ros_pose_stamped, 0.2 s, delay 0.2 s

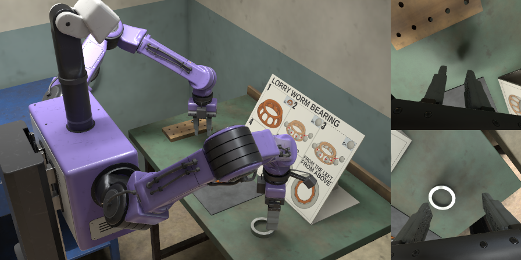R 461 -253 964, 0 0 -100, -59 -81 0, 87. L 526 232 926, 0 -1 -100, 81 -58 1, 32. Base. Camera -204 -1033 1911, 40 73 -56, 87 -49 -1
right_pose: {position: {x: 0.4610, y: -0.2528, z: 0.9638}, orientation: {x: -0.952, y: 0.307, z: 0.001, w: 0.001}}
right_gripper: {position: 0.0867}
left_pose: {position: {x: 0.5257, y: 0.2317, z: 0.9255}, orientation: {x: 0.890, y: 0.456, z: 0.001, w: 0.004}}
left_gripper: {position: 0.0323}
base: {forward: 0.0000, left: 0.0000, turn_left: 0.000}

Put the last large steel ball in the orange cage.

right_pose: {position: {x: 0.4610, y: -0.2534, z: 0.9639}, orientation: {x: -0.952, y: 0.307, z: 0.001, w: 0.001}}
left_pose: {position: {x: 0.5550, y: 0.3355, z: 0.9177}, orientation: {x: 0.890, y: 0.456, z: 0.003, w: 0.000}}
base: {forward: 0.0001, left: 0.0000, turn_left: 0.000}
